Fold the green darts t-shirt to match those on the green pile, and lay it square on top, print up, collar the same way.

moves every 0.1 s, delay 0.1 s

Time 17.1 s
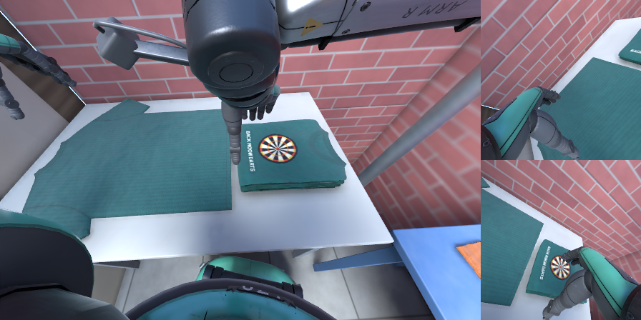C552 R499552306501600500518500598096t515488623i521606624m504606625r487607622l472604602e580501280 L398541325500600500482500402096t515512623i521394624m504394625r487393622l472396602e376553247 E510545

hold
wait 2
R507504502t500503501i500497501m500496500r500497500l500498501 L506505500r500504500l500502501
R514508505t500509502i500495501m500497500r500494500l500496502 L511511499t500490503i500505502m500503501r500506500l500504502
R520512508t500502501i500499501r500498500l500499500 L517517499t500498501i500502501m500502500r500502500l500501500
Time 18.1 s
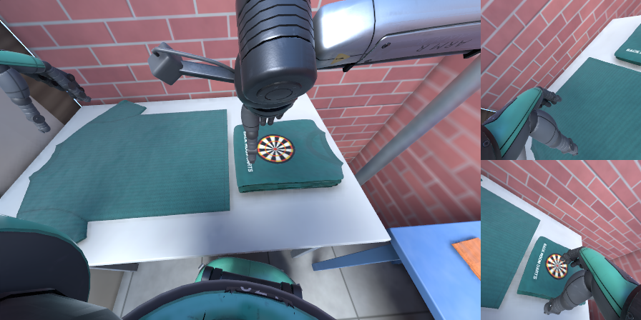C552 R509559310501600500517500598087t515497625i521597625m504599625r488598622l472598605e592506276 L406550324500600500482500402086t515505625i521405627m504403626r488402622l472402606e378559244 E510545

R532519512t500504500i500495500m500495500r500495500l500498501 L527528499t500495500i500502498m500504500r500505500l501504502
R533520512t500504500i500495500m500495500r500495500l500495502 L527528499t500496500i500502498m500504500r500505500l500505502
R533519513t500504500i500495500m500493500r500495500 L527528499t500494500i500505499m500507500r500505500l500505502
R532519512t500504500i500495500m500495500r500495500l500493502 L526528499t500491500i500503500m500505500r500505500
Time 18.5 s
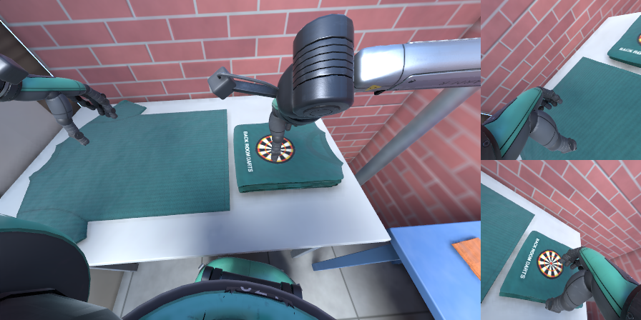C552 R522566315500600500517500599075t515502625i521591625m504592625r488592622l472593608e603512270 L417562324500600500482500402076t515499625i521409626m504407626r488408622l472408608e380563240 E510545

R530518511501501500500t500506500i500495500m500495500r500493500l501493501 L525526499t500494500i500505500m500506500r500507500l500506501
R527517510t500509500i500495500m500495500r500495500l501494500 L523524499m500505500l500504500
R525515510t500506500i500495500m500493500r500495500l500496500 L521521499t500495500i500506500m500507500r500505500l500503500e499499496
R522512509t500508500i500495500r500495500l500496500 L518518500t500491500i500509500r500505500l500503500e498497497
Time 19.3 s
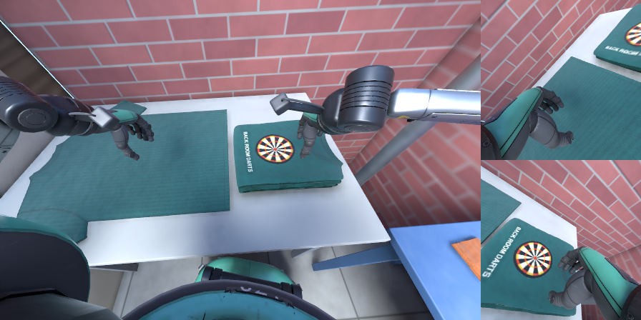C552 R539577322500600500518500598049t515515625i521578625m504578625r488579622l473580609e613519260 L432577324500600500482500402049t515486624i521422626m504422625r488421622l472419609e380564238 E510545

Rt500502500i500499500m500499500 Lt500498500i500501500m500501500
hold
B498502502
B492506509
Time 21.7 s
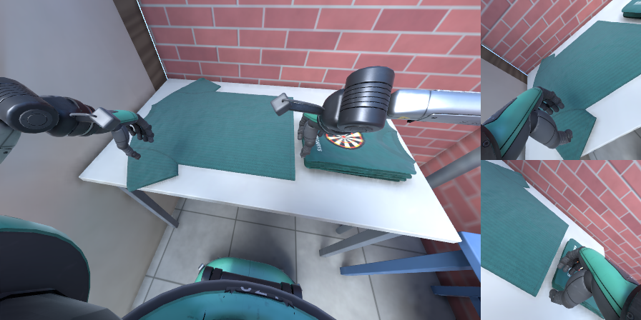C552 R539577322500600500518500598045t515517625i521577625m504577625r488578622l473580609e613519260 L431577324500600500482500402045t515483624i521423625m504423625r488422622l472420610e381564238 E510545

hold
R499504500 L498504500
R498510501 L497510500
R498515502 L496515500
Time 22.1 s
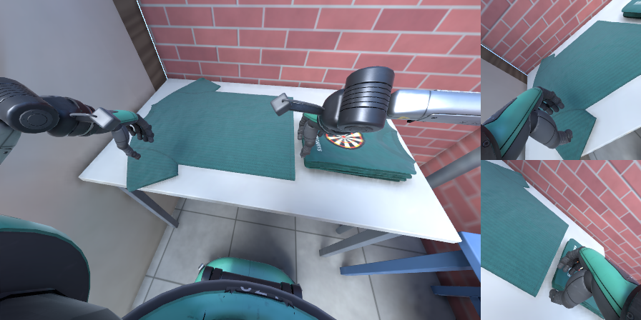C552 R539578322500600500518500598045t515517625i521577625m504577625r488578622l473580609e612520261 L431578324500600500482500402045t515483624i521423625m504423625r488422622l472420610e381565237 E510545

R497517502 L495517500
R497519503 L494519501
R496522503 L493521501
R496523503 L493523500
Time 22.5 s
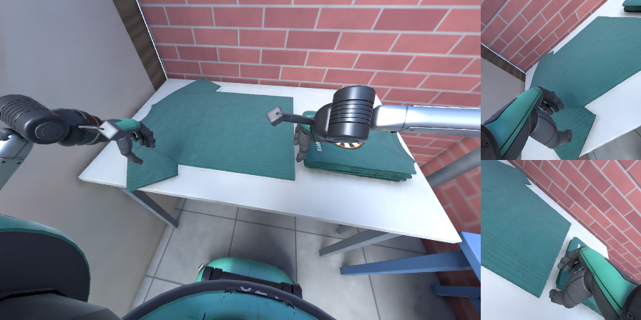C552 R538585323500600500518500598045t515517625i521577625m504577625r488578622l473580609e611523263 L429585324500600500482500402045t515483624i521423625m504423625r488422622l472420610e383568233 E510545

R496524503 L493524500
R496524503 L493524500
R496524503 L493524501
R496523502 L493523501500501500500
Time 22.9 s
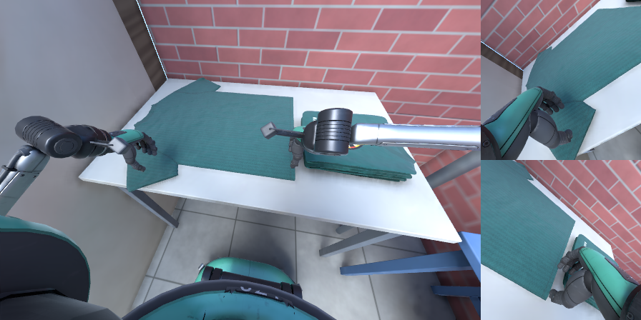C552 R536595324500600500518500598045t515517625i521577625m504577625r488578622l473580609e609527266 L426595324500600500482500402045t515483624i521423625m504423625r488422622l472420610e385570227 E510545

R497522503 L493522501
R496520503 L494520500
R497518502 L495519500
R497516502500501500500 L496515500
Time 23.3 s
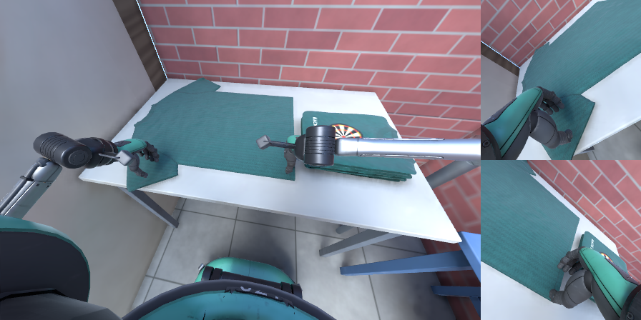C552 R535604325500600500518500598045t515517625i521577625m504577625r488578622l473580609e607531269 L424604324500600499481499402045t515483624i521423625m504423625r488422622l472420610e387571224 E510545

R498513501 L496512500
R499508501 L498507500
R500502500 L499503500
hold
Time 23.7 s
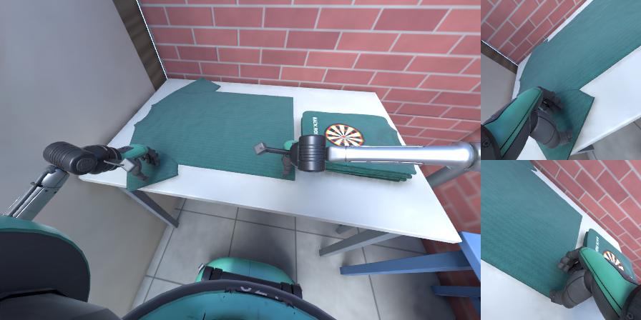C552 R534608326500600500519500598045t515517625i521577625m504577625r488578622l473580609e606533270 L423608324500600499481499402045t515483624i521423625m504423625r488422622l472420610e387572223 E510545

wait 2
R500500500 L500500500
R500502500 L500502500
R500503500 L500503500
R500504500 L500503500
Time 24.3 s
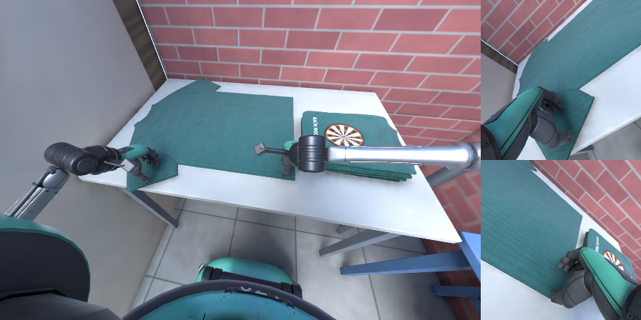C552 R534609326500600500519500598045t515517625i521577625m504577625r488578622l473580609e605534270 L422609325500600500481500402045t515483624i521423625m504423625r488422622l472420610e387572223 E510545

R500504500 L500503500
R500504500 L500503500
R500503500 L500503499
R500503500 L500503499
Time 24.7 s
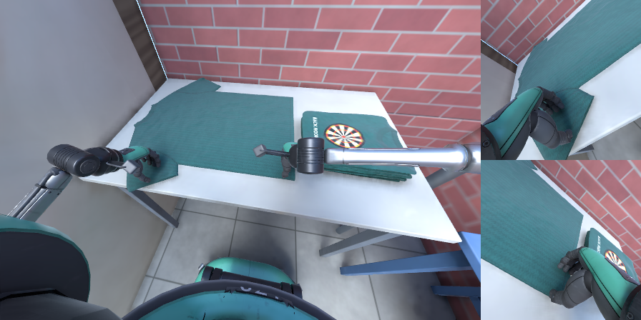C552 R534610326500600500519500598045t515517625i521577625m504577625r488578622l473580609e605534270 L422610325500600500481499402045t515483624i521423625m504423625r488422622l472420610e388572223 E510545

R500503500 L500503500
R500503500 L500503500
R500503500 L500503500
R500503500 L500504500
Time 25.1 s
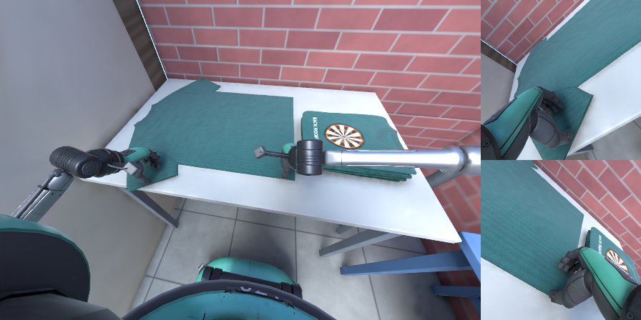C552 R534612326500600500519500598045t515517625i521577625m504577625r488578622l473580609e605535270 L422611324500600500481500402045t515483624i521423625m504423625r488422622l472420610e388572222 E510545

R500504499i500501500 L500504500
hold
Li501499500
R500503500
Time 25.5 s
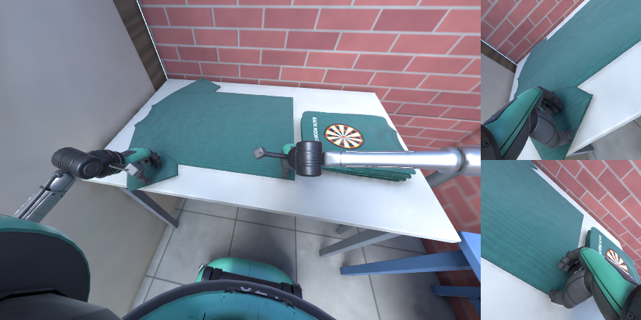C552 R534612326500600501519499598046t515517624i521577625m504577625r488578622l473580609e605535270 L422612325500600500481500402045t515484624i521423625m504423625r488422622l472420610e388573223 E510545

Rt500499499
Li500499500
Rt500499500 L500503500
hold
Ri501502501 Li500498500
Rm500501501
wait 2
Ri500502500 Lm499499500
R500504500500500500500
R500503499501499500500t500501500i500499500m499499500r500498500l500498500 Lt500498500i500501500m500501500r500502500
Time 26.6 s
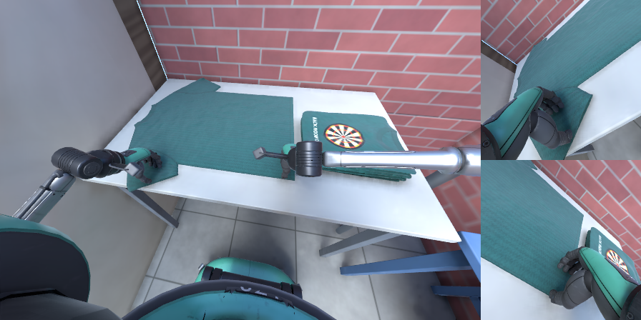C552 R534612326500600502519499598046t515516624i521577626m504577625r488578622l473580609e605535270 L422612325500600500481500402046t515484624i521422625m504423625r488422622l472420610e388573223 E510545

R500503500501499499500t500506500i500496500m500499500r500493500l500494500 L500503501t501492499i500504500r500506500l500505500
Rt501515498i500491499m500496499l500494500 Lt502480496i500510499m501505499
R501504502t502528493i500484497m500492498r500495500l500495500 L500503502t503466490i500518497m500510498r500504500l500505500
R501503503t504536487i499480494m500488497r500496500l500496500 L500503502t504462484i499522494m500513497r500504500l500504500
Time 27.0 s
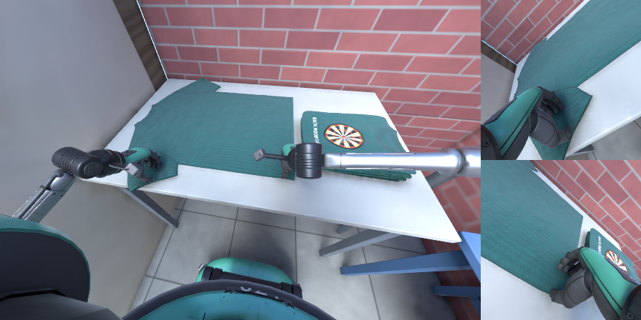C552 R534612326501600503518497598032t515526623i521571625m504574625r488572622l473574609e605535270 L422612325500600500481500402028t516470622i521428625m504426624r488427622l472425610e388573223 E510545

R501502502t502524491i499484496m500490498r500495500l500495500 L500502502t502476490m500511498r500506500l500506500
R501502501t500507499i500493499m500494500r500494500l500494500 L500502502t501493498i500509498r500507500l500507500
R501502501t500500501i500496500m500499501r500497500l500497500 L500502502t500499501i500507499m500502501r500504500l500504500
R501503502t499490504i500501501m500502502r499500500l500501500 L500503502t499511506i500501501m500498502r499500500l500500499
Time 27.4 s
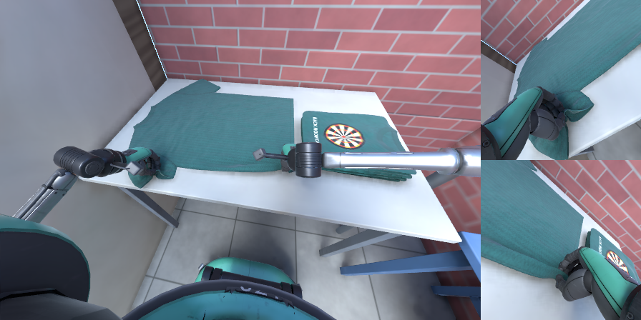C552 R534612327501600503518497598002t517546618i521561623m504564623r488566622l473568609e605536270 L423612326500600500481500402000t517451616i521438623m504437623r488434622l472432610e388573224 E510545

R500503503t498482506i500506502m500504502r500503500l500503500 L501503502t498521507i500495501m500496502r500497500l500498500
R500503503m500502502r500501500l500501500 L501503502t498520507i500495502m500497502r500499500l500499500
R501504502t499488503i501507502m500502502 L500504502t498516504i501494502m500497502
R501504502t499496501i501503501r500498500l500498500 L500504502t499509503r500502500l500502500
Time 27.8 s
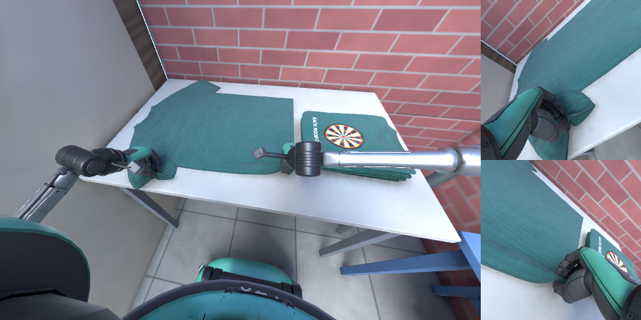C552 R534612328501600503518497598017t516532623i521563625m504565624r488567622l472569609e604536271 L423612327500600500481500402016t515467623i521436625m504435624r488433622l472431609e388573225 E510545

R501504502t500501500i500501500r500494500l500494500 L500504502t500501501i500499501m500499501r500505500l500505500
R501504502t500510498i500496499m500499500l500494500 L500504502t501490497i500504499m500502499r500506500l500506500
R501504503t502524492i499489497m500495498 L500504502t502477492i499511497m500506498
R501503503t504535483i499482494m500492497 L500504503500499499500t504468485i499517494m500509497r500503500l500503500
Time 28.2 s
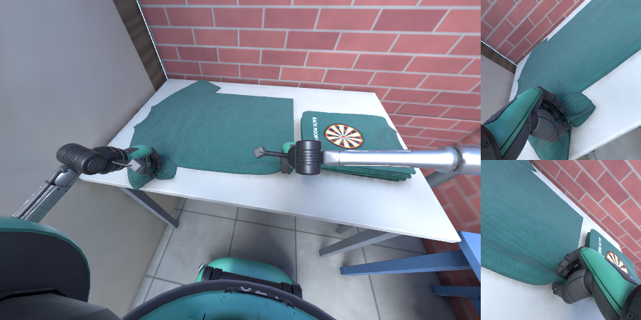C552 R535612329501600503518497598011t516536623i521562624m504563624r488562622l472563609e604536271 L423612328500600500481500402011t515463623i521438624m504436624r488438622l472436609e387573226 E510545

R501502502t504532481i499482492m500491496r500498500l500498500 L500502503t504470483i499517493m500510497
R501503502i500482493r500498500 L500502502t504472483i499518492r500502500l500502500
Ri500481492m501492497r500498500l500498500 L500503502t505471482i500519492m501507497r500502500l500502500
R500503502t505531481m501491497r500498500l500498500 L500503502i501520492m501507497r500503500l500503500
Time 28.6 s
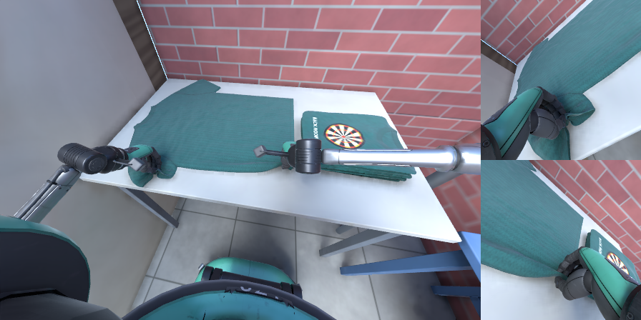C552 R535612330501600503518497598001t517543621i522559624m504560623r488559622l472561609e604536271 L423612328501600500482500402000t515454620i519440624m504443623r488441622l472439609e388573227 E510545

R500503503i498480492r500498500l500498500 L500503503t505471482i500521491
R501503503t504532481m500490497r500498500 Lt504471482m500508497r500502500
R501503503i498479491l500498500 L500504503i498522491l501501500
Rt503533480m500489496r500498500 Lr500501500
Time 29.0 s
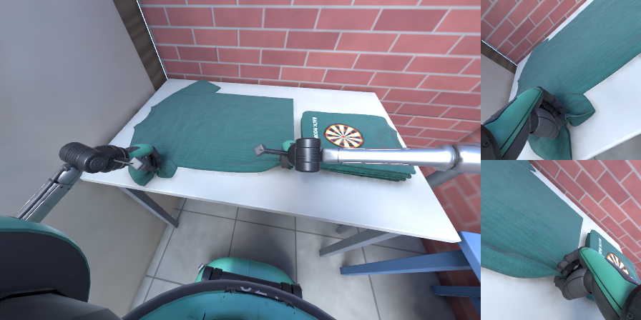C552 R535612331501600503518497598001t518543621i524558624m504559624r488557622l472559609e604535271 L423612329501600501482501402000t513452619i518440624m503443623r488444622l472441609e387573227 E510545

R501504502t504534480i497478491r500498500l500498500 L500503502i502523491r500501500l500501500
Lm501509497l500501500
R501503501t505534479m501490496r500499500 Lt506471482i499523490r500501500l500501500
Rt505535479i500477490m501489496r500499500l500499500 Li492517492m501511496r500502500l500502500
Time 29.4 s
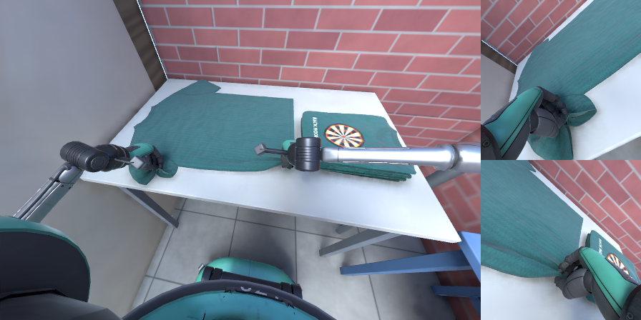C552 R535612331501600503518497598000t516543622i520558625m503558624r488555622l472557609e604535271 L423612330501600501482501402000t516446618i527449623m503442624r488445622l472443609e388573228 E510545

Rt505535478 L500503501r500502500l500502500
Rm501489495r500499500l501499500 Li496518492r500502500l500502500
Rt505536478i500476489m501489495r500499500l501499500 L500504500t505478485i494513493m501513495r500502500l500502500
L500504500t505478485
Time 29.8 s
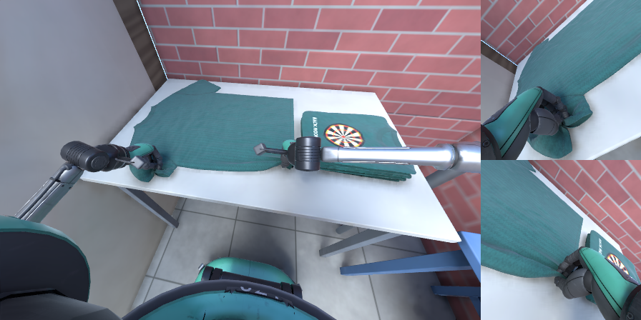C552 R535612331501600503518497598000t516543622i520558625m504558624r488554622l472556609e604535271 L423612330500600501482501402000t516444617i524451622m503441624r487447622l472445609e387573228 E510545

Rr500499500l500499500 Li496513493
hold
Lt506478485i497514492
Rm501488495
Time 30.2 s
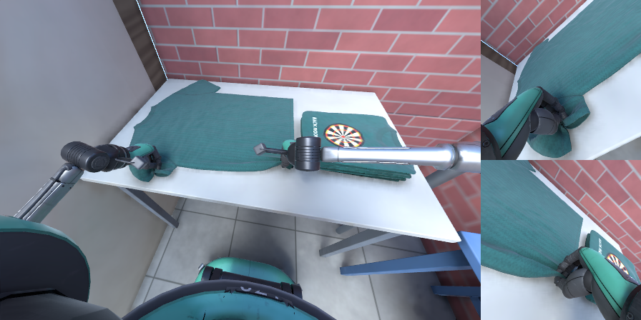C552 R535612331501600503518497598000t516543622i520559625m504558625r488553622l473555609e604535271 L424612330500600501482501402000t512443617i520451622m500441625r487448622l472446609e387573228 E510545

Li500515492
Rt505536477
Rr500499500 L499504501i499513493
R501502502 L500500503
R501500503498500501500 L500496505498500500500
R501498505 L501491507
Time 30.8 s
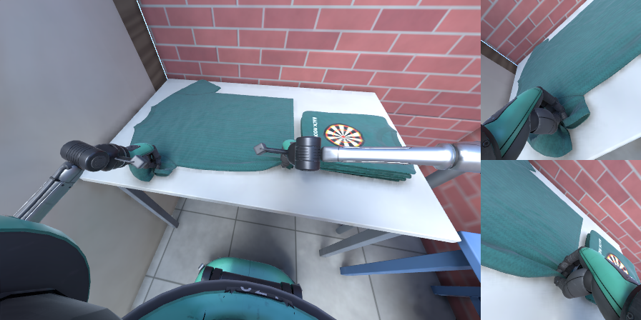C552 R535612331501600502518498598000t517543622i521559625m504557625r487553622l473555609e604535271 L424611330500600500482500402000t513442617i521452622m501440626r487448622l472446609e387573229 E510545

R502496505497501501500 L501487508m504515493
R502494504t505537477i499475489 L501485508499500501500
R501492504497500500500 L501484508
R501492505497500501500l500499500 L502483510498501500500
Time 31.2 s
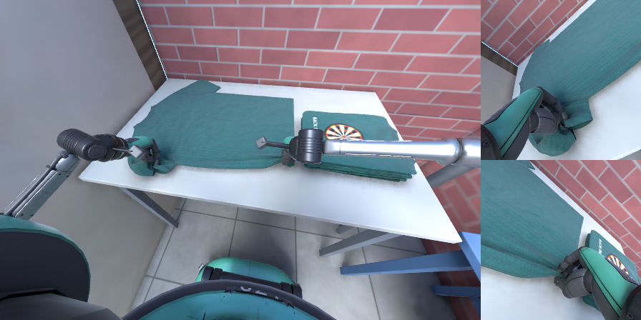C552 R536610333500600499518501598000t517543622i521558625m504558625r488553622l473555609e604534271 L424606333499600498482498402000t514442617i521452622m503439626r487448622l472446609e385571234 E510545

R501492506497500501500m500487494r500499500 L502483511
R502492506497500501500i499475488 L502482513498500500500
R502492507497500500500t505538476 L502481513
R502491508496500500500 L502479516498500501500
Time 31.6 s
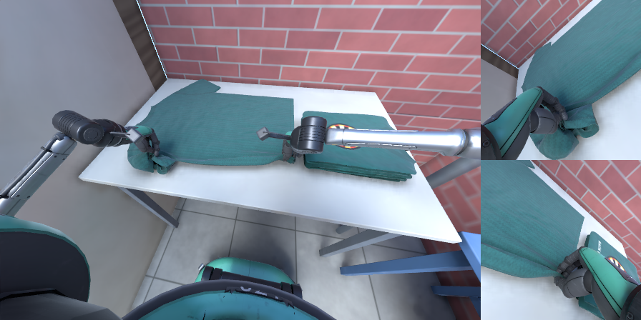C552 R536607335499600494518506598000t516543623i520558625m503557625r488552622l472554609e604532271 L425599338499600496482496402000t514442617i521452622m503439626r488448622l472446609e383568243 E510545

R501492508496500501500i499474488 L503479518
R502491509495501501500 L504478521497500500500
R502491510493500501500 L504479522497500500500
R503491512492500501500l500499500 L504478524496500501500
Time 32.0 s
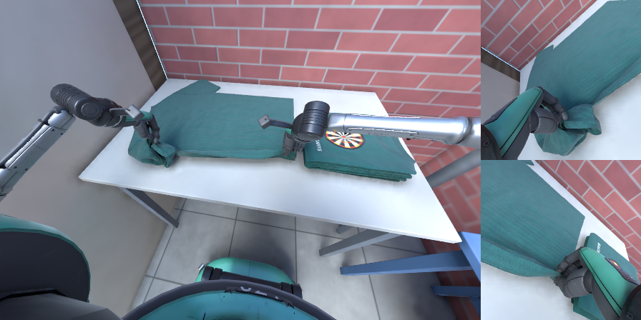C552 R537603338498599487519513597000t517543623i522558626m502557625r488552622l472554609e602530273 L426590346499600492481492402000t514442617i521452622m503439626r488448622l472446609e381561255 E510545

R503492512492500502500 L504480526496500501500
R503493512493500502500 L504481528496500501500
R502493512492500502500 L505483530496500500500
R502494512492500501500 L506487531496500500500
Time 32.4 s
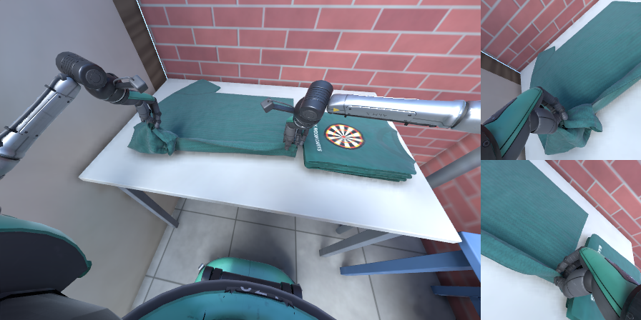C552 R538600343495597476518524595000t517542623i522558626m502557625r488552622l472553609e599529275 L428583357497599485481485403000t514442617i521452622m503439626r488448622l472446609e386558270 E510545

R502495512492500501500 L506491531497500501500
R503497511493500502500 L506496531497500501500
R502499510492500502500 L506500530497500501500
R502502509492500502500 L506506529497500501500
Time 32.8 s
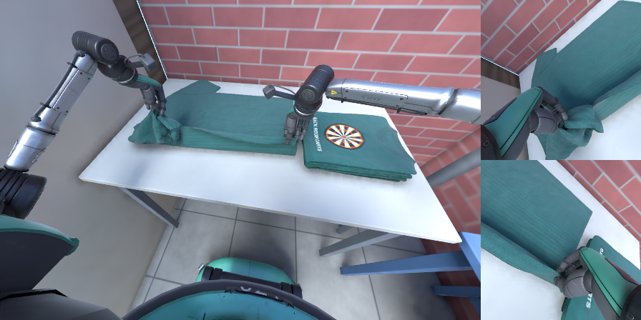C552 R538599348493593464517536592000t517542623i522558626m502557625r488552622l472553609e595529278 L431581370496598479481479404000t514442617i521452622m503439626r488448622l472446609e396559283 E510545

R501503509493500501500 L505510528497500501500
R502504508493500501500 L505514526497500501500
R502504507493500501500 L505515523497500501500
R501505505493500501500 L504517521497500501500
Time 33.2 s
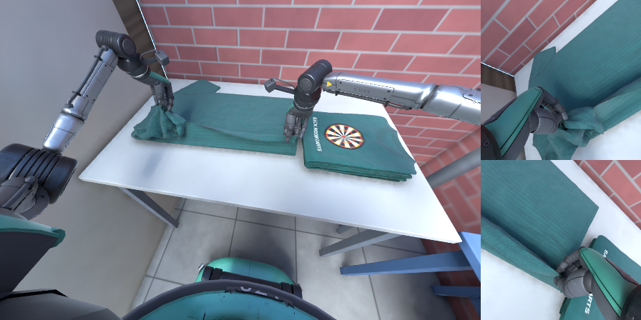C552 R539600350492590456517545588000t517542623i522558626m502557625r488552622l472553609e590531281 L433586379495597475482474405000t514442617i521452622m503439626r488448622l472446609e405558292 E510545

R501506504494500501500 L503518519
R501506503495500501500 L503518517498500500500
R501506502496500501500 L502518514
R500506501497500501500 L502516512
